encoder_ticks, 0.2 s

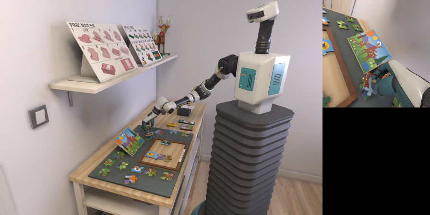R joints -14 45 97 25 -48 30, 388 -496 81, -2 -2 -100, 96 -29 -1, 4, tips 16 38 124, 24 58 125, 6 56 125, -10 42 60, -22 40 54. Torso joints 431. Base. Camera 951 646 742, -47 -81 -36, -87 50 1
1889,2565,3147,2336,1502,2388,4,16,38,124,24,58,125,6,56,125,-10,42,60,-22,40,54,431,0,0,2048

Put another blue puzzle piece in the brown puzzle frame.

1844,2573,3226,2447,1527,2197,0,16,44,123,23,55,124,6,53,124,-10,42,59,-21,40,54,431,0,0,2048
